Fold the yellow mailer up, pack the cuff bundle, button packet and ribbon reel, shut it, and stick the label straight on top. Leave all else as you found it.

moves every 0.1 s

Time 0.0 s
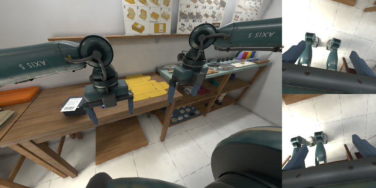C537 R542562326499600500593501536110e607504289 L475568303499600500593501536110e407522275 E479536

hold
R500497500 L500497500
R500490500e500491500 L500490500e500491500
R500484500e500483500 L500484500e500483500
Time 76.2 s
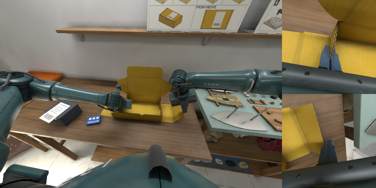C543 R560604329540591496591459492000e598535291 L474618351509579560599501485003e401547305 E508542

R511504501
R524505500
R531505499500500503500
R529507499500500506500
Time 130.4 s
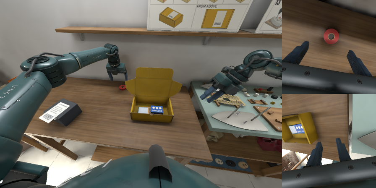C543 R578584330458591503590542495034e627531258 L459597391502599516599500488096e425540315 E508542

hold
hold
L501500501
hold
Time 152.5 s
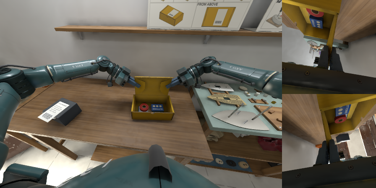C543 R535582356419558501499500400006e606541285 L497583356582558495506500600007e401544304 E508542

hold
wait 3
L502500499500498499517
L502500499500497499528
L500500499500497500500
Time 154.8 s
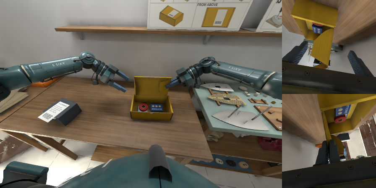C543 R534583356419558500499500400006e605542286 L478581357576565500501500600101e390541296 E508542

L486524541500500518500e531492525
L490529544500500519500e540496529
L494530544501500519500e547498530
L509531535501500516500e549502526
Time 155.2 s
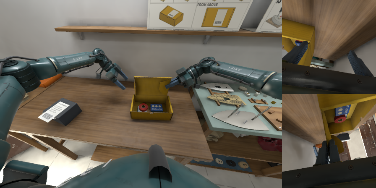C543 R534583356419558500499500400006e605541286 L474593375557582499501500600101e406540307 E508542

L527530524501500511500e550506523
L541527512501500506500
L548523504
L547521499
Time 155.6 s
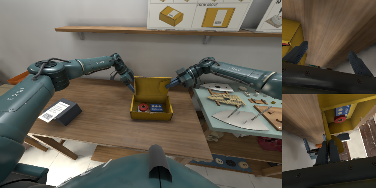C543 R534583356419558501499500400006e605541286 L491604379550587499502500600101e425543315 E508542

L540517499500499500500
L525510499
hold
hold
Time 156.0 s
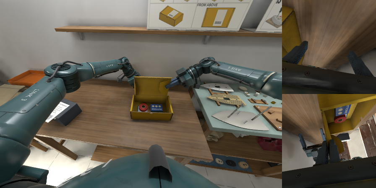C543 R534583356418558500499500400006e605541286 L499607379550587500501500600101e433546317 E508542

hold
hold
R500500499500500500518
R499500498500500500529
R499500497
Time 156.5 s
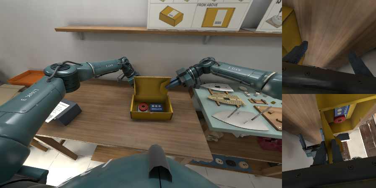C543 R534583355418558500499500400018e606541286 L499607379550587500501500600101e433546316 E508542

R499500496500501499528
R500500495
R501499495501500500521
R502500494
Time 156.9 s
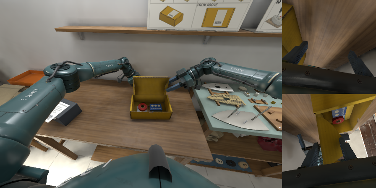C543 R534583354419559501499500400054e607541284 L499607379550587500501500600101e433546317 E508542

R503500494500500500515
R504500494
R505500495500500500514
R506500495
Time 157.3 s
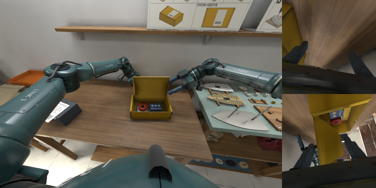C543 R536583351419559501499500400074e610541282 L499607379550587500501500600101e433546316 E508542

R507499495
R511497495
R515495496
R522491498
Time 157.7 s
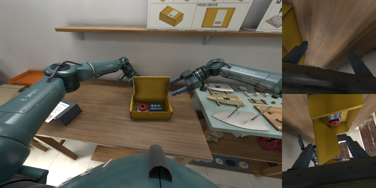C543 R540582349419559501499500400080e613540279 L499607379550587500501500600101e433546316 E508542

R527486500500500499490
R524476501499500494500e503481495
R516467503499500489500e497470499
R506458505500500482500
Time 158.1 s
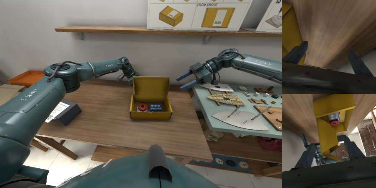C543 R550572349424565501498500400070e614533277 L499607379550587500501500600101e433546316 E508542

R498455507499501478500
R490454508499501475500
R483458508499500473500
R471474509498500474500
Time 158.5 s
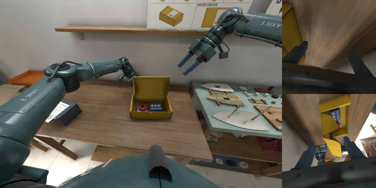C543 R546553352451587501498500400070e601515283 L499607379550587500501500600101e433546317 E508542

R460491510497500475500
R453503509496499476500e429482524
R452506509497499478500e424491521
R454509509497499480500
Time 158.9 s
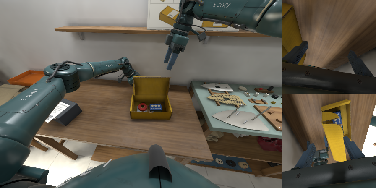C543 R528552356483599496497495400070e573507293 L499607379550587500501500600101e433546316 E508542

R458512508497499482500
R472518504498499489500
R488524501
R500524498499500499500
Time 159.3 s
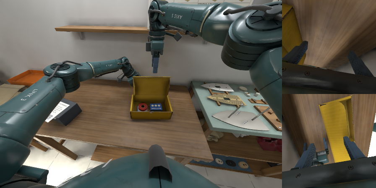C543 R516559358501600492497493400070e552513297 L499607379550587500501500600101e433546316 E508542

R501523494498500500500
R499518489497500500500
R499515486496500501500 L502500500
R499514484495500501500 L510500499500501500500
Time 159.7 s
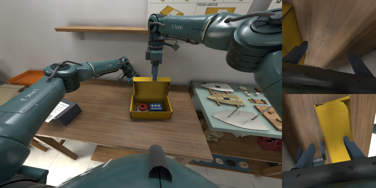C543 R516567354501599488497488401070e556514297 L500607379550587500501500600101e433546317 E508542

R499514484495500500500 L519500496
R499514484497500500500 L525500494
R499514483498500500497 L526500494500501500500
R500513483499500500497 L523500493
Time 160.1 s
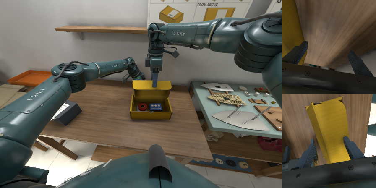C543 R515572347501599483497483402067e561514297 L509607377550587499503500600101e440546317 E508542

R500514485e512494496 L518500492
R499515486503500500500 L510500490
R499515486505500500497 L504500489
R499516486506500500500 L500500493
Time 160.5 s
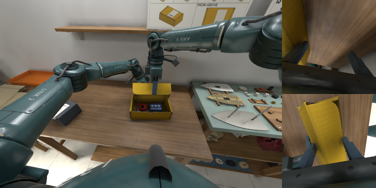C543 R515578341501599487497487401065e567511296 L514607373550587499503500600101e440545317 E508542

R500516488507500500494
R501517491511500500496 L500500500
R500516494515500500497
R500514496516500500500 L500500500
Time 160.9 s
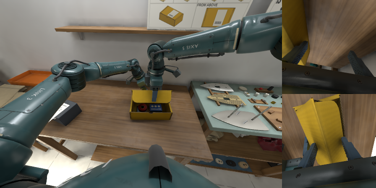C543 R515584337501600503497503400060e572507293 L514607373550587499503500600101e439545317 E508542

R500512496514500500500
R500511497510500499497
R500509498507500499500
R500506499
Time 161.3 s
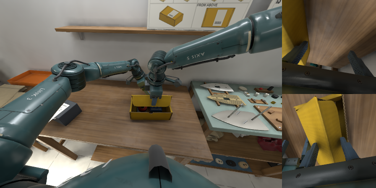C543 R515588335502598520497520402055e573503290 L514607373550587499503500600101e439545317 E508542

R500503500501500500500
R500502501
hold
R500502501
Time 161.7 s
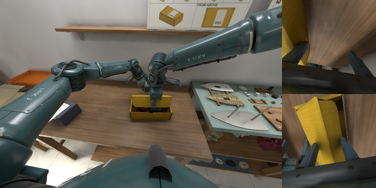C543 R515589335502598521497521402055e573502290 L514607373550587499503500600101e439545317 E508542

R500505500502500500500
R500508499505500500500
R500509498506500500500
R500509498505500500500e494493497
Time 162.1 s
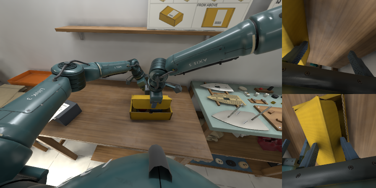C543 R515591334502596528497528404055e572501289 L514607373550587499503500600101e439545317 E508542

R500509498505500500500e492494498
R500509498504500499496
R500509498499500500500
R500508497494500500500
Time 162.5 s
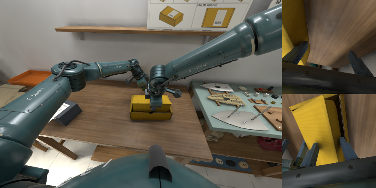C543 R515595333502595531498531405052e570500289 L514607373550587499503500600101e439545317 E508542

R500508497489500500500
R500507498487500500500
R500506499488501500500
R500504500491501500522
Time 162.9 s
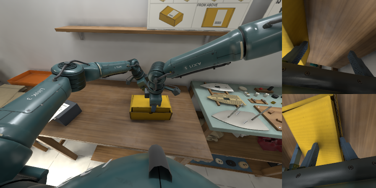C543 R515596332502599516497516401053e571505292 L514607373550587499503500600101e439545317 E508542

R500503499493500500500
R500503499494500500500
R500502498493500500500
R500501497493500500500
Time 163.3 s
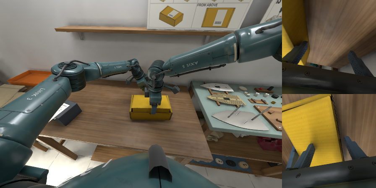C543 R515597331501600507497507400075e572508293 L514607373550587499503500600101e439545317 E508542

R500504496495500500500
R500507497
R500509498
R500509499
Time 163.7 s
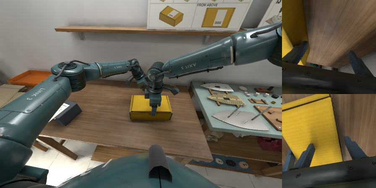C543 R515600330501600504497504400075e572510294 L514607372550587499503500600101e439545317 E508542

R500510499497500500500
R500509500494500501500
R500507500
R500507499
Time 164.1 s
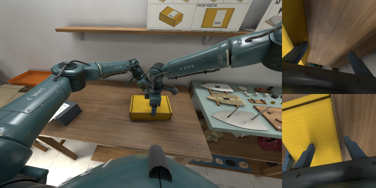C543 R515601330500600501497501400074e572513296 L514607373550587499503500600101e439545317 E508542

hold
hold
L483495502500500500460
L467489503500500500460
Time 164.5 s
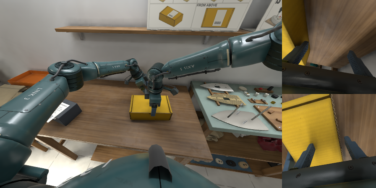C543 R515601330500600501497501400074e572513295 L509606373550587499503499600094e437545317 E508542

L457487503501500500460
Re499505502 L459489499501500501460e464487493
L456490495503498503460e459483489
L454492489505497504460e454481484
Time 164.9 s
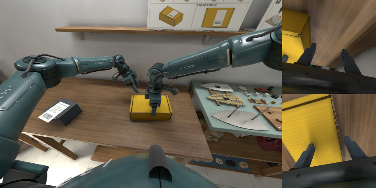C543 R515601330500600501497501400074e572512295 L491601371548588504501496600058e420539314 E508542

L453494484506497505468
L453495481507496505500
L454495480508496505500
L453496479508496506500
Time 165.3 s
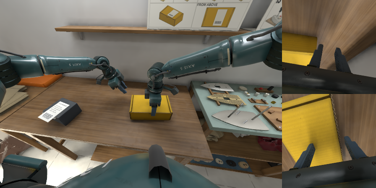C543 R515601330500600501497501400074e572512295 L471598363541590517496484599030e400532304 E508542

L453496479508496507500
L457497481507496506500
L473498489504497503500
L490500497
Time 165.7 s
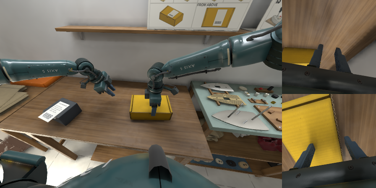C543 R515601330501600501497501400074e572512295 L457596356534590526492475596030e386530291 E508542

hold
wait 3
L500501501
hold
hold
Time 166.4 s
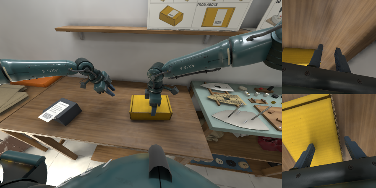C543 R515601330501600501497501400074e572512295 L457597356534590526492475597030e386530291 E508542

R500506499e497503503 L500500501e502496501
R500502499e497499503 L500496501e501492501
R500495499e498493503 L500489501e501487501
R500486499e499486502 L500483500500500501500e501482501
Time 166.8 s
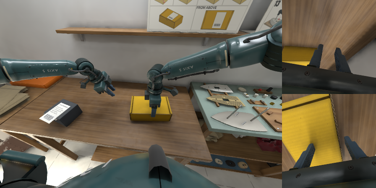C543 R515603330501600499497499400074e572514295 L457597356534591526492475597030e386530291 E508542

R500477500e500480500 L500477500e500479500
R500473500499500500500e501478499 L500474500e500478499
R500476501e501479500 L500476500e499479499
R500477500e500478500 L500477500e500479500
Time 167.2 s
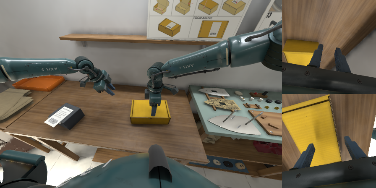C543 R515601330501600498497498400074e572513295 L457595356533591526492475597030e386529291 E508542

R500480500e499479500 L500480500e500479500
R500482500e499481500 L500482500e500480500
R500483501e500482501 L500483500e500482500
R500479500e500480500 L500479500e500480500
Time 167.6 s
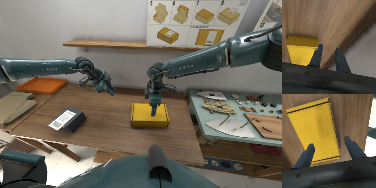C543 R515601330501600498497498400074e572514295 L457596356533591526492475597030e386530291 E508542

R500479500e500479500 L500479500e500479500
R500480500e500480500 L500480500e500479500
R500481500e500481500 L500481500e500480500
R500482500e500481500 L500482501e500481500
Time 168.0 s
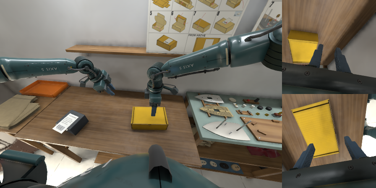C543 R515601330501600498497498400074e572513295 L457595356533591526492475597030e386530290 E508542

R500481500e500481500 L500482500e500482500
R500481500e500481500 L500481500e500481500
R500481500e500481500 L500481500e500481500
R500482500e500481501 L500482500e500481500
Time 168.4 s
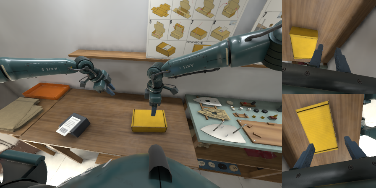C543 R515601330501600498497498400074e572512295 L457595356533591526492475597030e387529291 E508542

R500484500e499482502 L500485500e500481501
R500490500e499487502 L500490500e501485501
hold
L500500500
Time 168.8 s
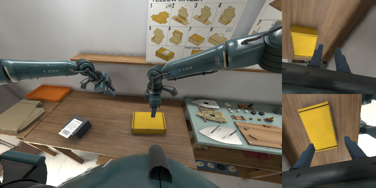C543 R515603330501600498497498400074e571514296 L457598356533591526492475597030e387530291 E508542

hold
hold
hold
hold
Le498507499
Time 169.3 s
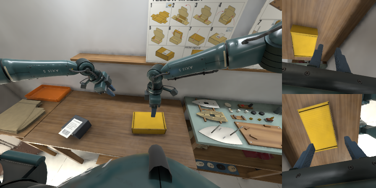C543 R515603330501600498497498400074e572514296 L457597356533591526492475597030e387530291 E508542

Le496517499
Le496520499
Le497519499
R500500500 Le498517499
